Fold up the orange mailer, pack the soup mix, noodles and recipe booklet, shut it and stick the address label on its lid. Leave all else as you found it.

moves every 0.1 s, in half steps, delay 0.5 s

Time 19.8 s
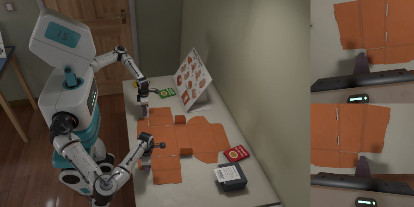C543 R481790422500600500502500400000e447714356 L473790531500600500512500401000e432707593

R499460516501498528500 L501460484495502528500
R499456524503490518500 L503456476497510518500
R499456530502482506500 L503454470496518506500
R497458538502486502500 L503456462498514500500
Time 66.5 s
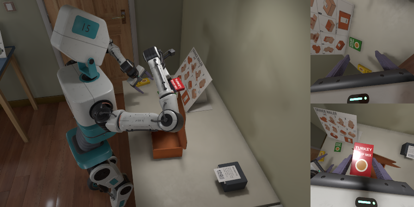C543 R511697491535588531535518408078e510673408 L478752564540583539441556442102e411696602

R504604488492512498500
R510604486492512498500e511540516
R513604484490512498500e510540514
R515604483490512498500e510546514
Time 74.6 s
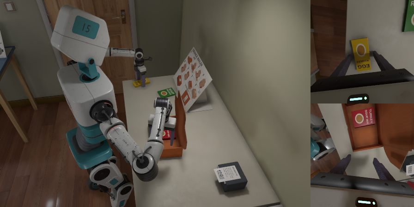C543 R502750441500600500598500478089e486696368 L461791622500600500545500411087e388712608

L500482500500500500496
L500462500
L500438498
L500422492e496466506
L499418474e494462506
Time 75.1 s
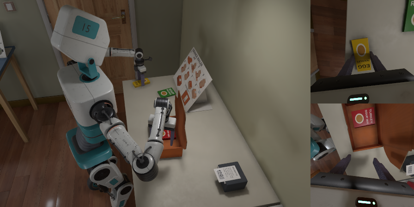C543 R502750441500600500598500478089e486696368 L461791622500600500545500411057e388712608

L497420458
L496422448
L496424450
L499444464
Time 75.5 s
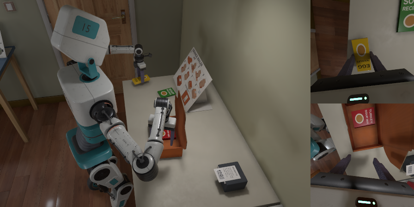C543 R502750441500600500598500478089e486696368 L461780622500600500545500411057e387709609

L499470478
L500488490
L500496498498500500500
hold
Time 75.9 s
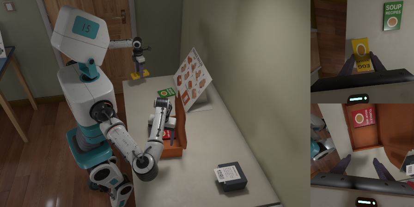C543 R502750441500600500598500478089e486696368 L461763612500600501545501411057e386702610

hold
hold
hold
B499500496
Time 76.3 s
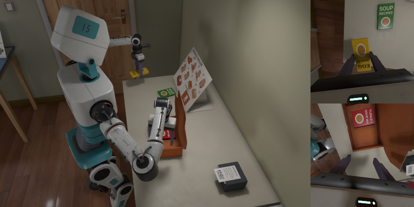C543 R502750441500600500598500478089e486696368 L461756608500600500545500411057e386700610

B497500486
B493500472
R500500496 L502498498 B490500458
B487501447
L502498498 B485501438
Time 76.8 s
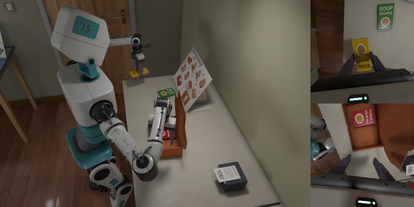C543 R502750441500600500598500478089e486696368 L461756608500600500545500411057e386700610

R498500500 B484501432
B484501430
B484501431
L500500500 B485501435
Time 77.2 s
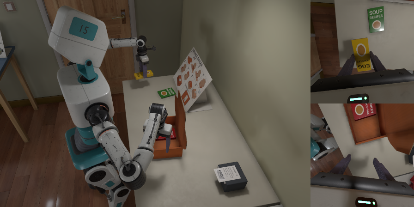C543 R496750431500600500596500470089e474696360 L469757601500600499538499407057e395700609

B486501442
B489501452
B492500464
R502500502 L500500502 B495500478
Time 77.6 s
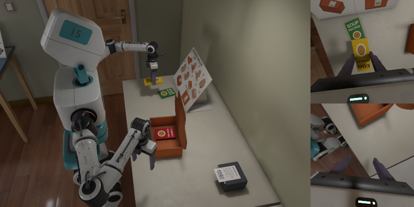C543 R476750406500600500586500449089e443696344 L489756577500600500515500401057e416700603

hold
R502500502 L498500504
hold
hold
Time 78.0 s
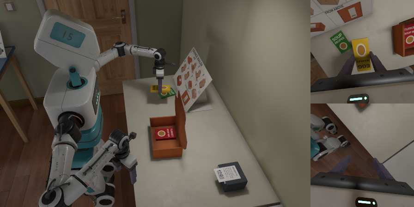C543 R458750391500600501576500435089e412696335 L500756558500600500498500400057e434700595

hold
L494502452500498500500
L489504406
L488504388502498500500
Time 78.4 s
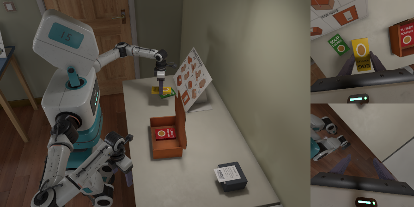C543 R456750389500600500575500434089e406696334 L501756556500600500496500400057e437700593

L491504390500496500500
L495506392498496500500e548502448
L497506392498496500500e548496444
L500506390498496500500
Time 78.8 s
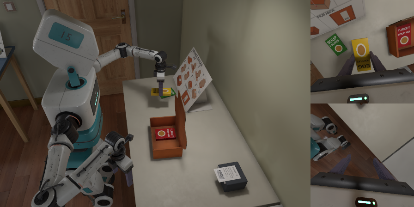C543 R456750390500600500575500434089e407696334 L500757548500600499497499400057e438700592

L505506392500496500500
L511508392500494500500
L515510393498494500500
L519510393498494500500
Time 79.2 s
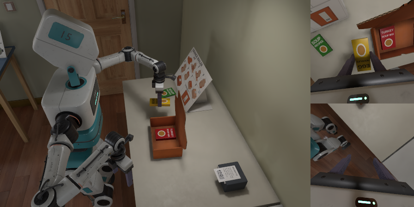C543 R456750389500600500575500434089e407695334 L498758524500600500499500400057e448701582

L521510393500494498500
L523510393500494498500e523492401
L523508397498494498500
L521506417498496498500
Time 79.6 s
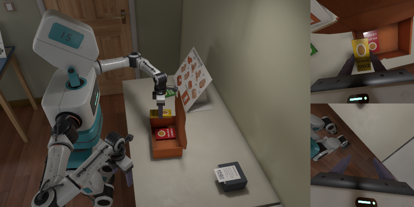C543 R456750389500600500575500434089e407696334 L500760500499600500504501400057e460702565

L516504441500498498500
L509502470
L504500490
hold
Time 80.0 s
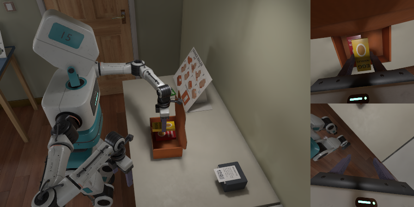C543 R456750389500600500575500434089e407696334 L504762476499600501508501400057e466702543

L500500502498500500500
hold
L500498500
L502502500
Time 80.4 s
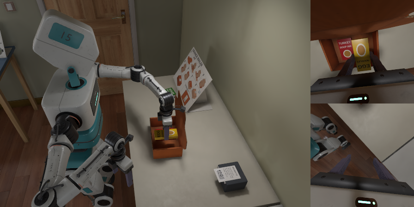C543 R456751389500600500575500434089e407696334 L507763465500600501510501401057e467702528

L506528502
L510556504
L510574504
L506578502
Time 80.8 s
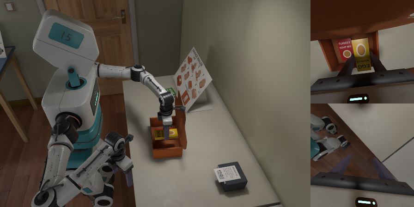C543 R456750389500600500575500434089e407696334 L507763465500600500510500401057e467702529

L504572500
L504564500
L502548500e496516496
L500530500
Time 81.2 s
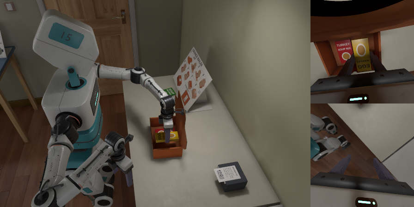C543 R456750389500600500575500434089e407696334 L509772466500600500510500401057e467705528

L500512500
hold
hold
L500500500500500500511
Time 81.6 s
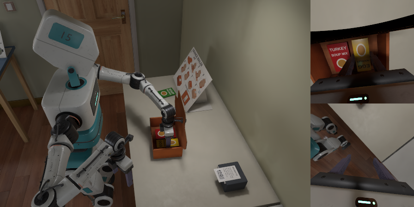C543 R456750389500600500575500434089e407696334 L510787466500600500510500401057e466713526

hold
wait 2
L500496500
L500476500
L498452500
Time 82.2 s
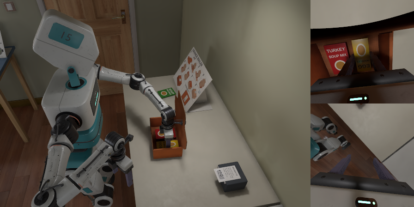C543 R456750389500600500575500434089e407696334 L510790466500600500510500400057e465714526

L490428500
L484408501
L480400509502498500500
L475406523504496502500e505448528
